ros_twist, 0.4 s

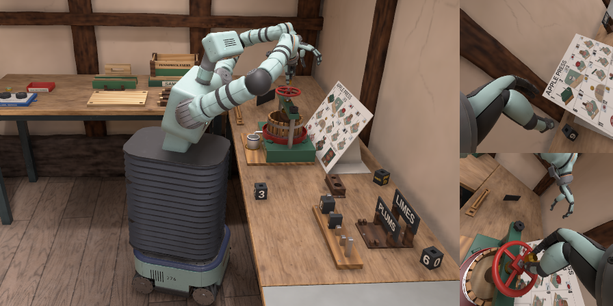R 458 89 1107, 1 -1 -100, 24 97 -1, 9, tips 13 24 104, 13 52 106, 5 38 53. L 538 361 1111, 33 -9 -94, -91 25 -34, 56, tips 13 -5 104, 18 -73 105, 4 -73 105. Base. Camera 561 -1702 1689, -17 87 -47, 98 21 3

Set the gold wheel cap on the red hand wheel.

right_twist: {linear: {x: 0.000, y: -0.001, z: -0.005}, angular: {x: 0.00, y: 0.00, z: 0.00}}
right_gripper: {position: 0.000}
right_thumb: {thumb_x: 0.002, thumb_y: -0.017, thumb_z: 0.005}
right_index: {index_x: -0.002, index_y: 0.015, index_z: 0.003}
right_middle: {middle_x: 0.000, middle_y: -0.003, middle_z: 0.004}
left_twist: {linear: {x: 0.000, y: 0.000, z: 0.000}, angular: {x: 0.00, y: 0.00, z: 0.00}}
left_gripper: {position: 0.056}
left_thumb: {thumb_x: 0.000, thumb_y: 0.000, thumb_z: 0.000}
left_index: {index_x: 0.000, index_y: 0.000, index_z: 0.000}
left_middle: {middle_x: 0.000, middle_y: 0.000, middle_z: 0.000}
cmd_vel: {linear: {x: 0.000, y: 0.000}, angular: {z: 0.000}}
